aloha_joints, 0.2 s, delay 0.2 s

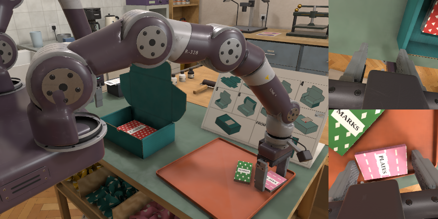R joints 27 69 19 49 0 42 -104, 525 -425 18, 1 -1 -100, 97 -22 1, 94. L joints 10 24 32 107 0 18 -11, 386 244 130, -1 0 -100, -1 -100 0, 52. Torso joints 771. Base. Camera -140 -610 524, 67 61 -41, 67 -74 -2
[0.171, 0.416, 0.550, 1.864, 0.000, 0.321, -0.186, 0.55, 0.470, 1.213, 0.334, 0.855, -0.003, 0.725, -1.814, 1.00, 0.771, 0.000, 0.000, 0.000]

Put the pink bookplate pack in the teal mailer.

[0.171, 0.417, 0.550, 1.863, 0.000, 0.321, -0.185, 0.55, 0.469, 1.215, 0.332, 0.853, -0.003, 0.728, -1.814, 0.78, 0.771, 0.000, 0.000, 0.000]
